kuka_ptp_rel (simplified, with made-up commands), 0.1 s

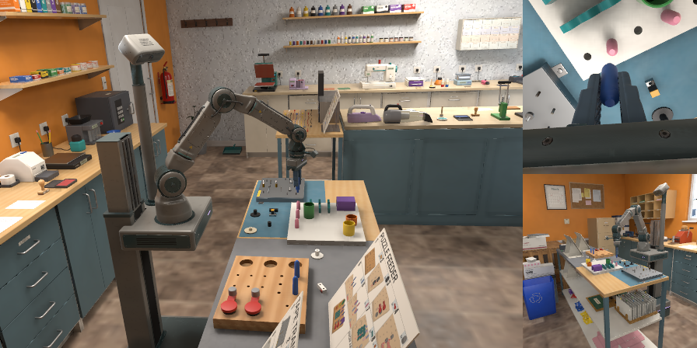R joints -27 33 -6 92 4 55 44, 563 210 148, 0 0 -100, -40 -92 0, 16. Torso joints 531. Base. Camera 592 -1513 814, -10 94 -34, 99 9 -4

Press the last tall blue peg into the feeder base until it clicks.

PTP_REL {A1 1.96, A2 -1.11, A3 -0.32, A4 1.78, A5 0.06, A6 -0.60, A7 -2.24}
GRIP(6.0)
